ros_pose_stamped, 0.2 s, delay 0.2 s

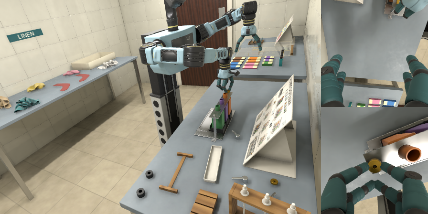R 331 89 151, 0 -1 -100, -10 -100 1, 17, tips 18 -16 129, 19 17 130, -19 5 125, -19 -4 125. L 378 279 347, 0 0 -100, -93 -36 0, 112, tips 19 66 131, 19 -67 131, -19 -66 131, -19 66 131. Base. Camera 911 -934 686, -68 57 -46, 70 69 -17
right_pose: {position: {x: 0.3306, y: 0.0892, z: 0.1515}, orientation: {x: 0.999, y: -0.049, z: -0.002, w: 0.003}}
right_gripper: {position: 0.0170}
right_thumb: {thumb_x: 0.0182, thumb_y: -0.0159, thumb_z: 0.1293}
right_index: {index_x: 0.0186, index_y: 0.0173, index_z: 0.1301}
right_middle: {middle_x: -0.0186, middle_y: 0.0051, middle_z: 0.1255}
right_ring: {ring_x: -0.0186, ring_y: -0.0045, ring_z: 0.1255}
left_pose: {position: {x: 0.3780, y: 0.2789, z: 0.3475}, orientation: {x: -0.824, y: 0.567, z: 0.000, w: 0.001}}
left_gripper: {position: 0.1117}
left_thumb: {thumb_x: 0.0186, thumb_y: 0.0662, thumb_z: 0.1311}
left_index: {index_x: 0.0186, index_y: -0.0666, index_z: 0.1306}
left_middle: {middle_x: -0.0186, middle_y: -0.0659, middle_z: 0.1307}
left_ring: {ring_x: -0.0186, ring_y: 0.0658, ring_z: 0.1310}
base: {forward: 0.0000, left: 0.0000, turn_left: 0.000}

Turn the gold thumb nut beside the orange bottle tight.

right_pose: {position: {x: 0.3400, y: 0.1038, z: 0.1518}, orientation: {x: 0.850, y: -0.527, z: -0.001, w: 0.002}}
right_gripper: {position: 0.0020}
right_thumb: {thumb_x: 0.0182, thumb_y: 0.0101, thumb_z: 0.1164}
right_index: {index_x: 0.0186, index_y: -0.0227, index_z: 0.1051}
right_middle: {middle_x: -0.0186, middle_y: -0.0199, middle_z: 0.1088}
right_ring: {ring_x: -0.0186, ring_y: 0.0204, ring_z: 0.1086}
left_pose: {position: {x: 0.3781, y: 0.2784, z: 0.3475}, orientation: {x: -0.824, y: 0.567, z: 0.000, w: 0.002}}
left_gripper: {position: 0.1114}
left_thumb: {thumb_x: 0.0186, thumb_y: 0.0662, thumb_z: 0.1307}
left_index: {index_x: 0.0186, index_y: -0.0665, index_z: 0.1306}
left_middle: {middle_x: -0.0186, middle_y: -0.0658, middle_z: 0.1308}
left_ring: {ring_x: -0.0186, ring_y: 0.0651, ring_z: 0.1313}
base: {forward: 0.0000, left: -0.0001, turn_left: 0.000}
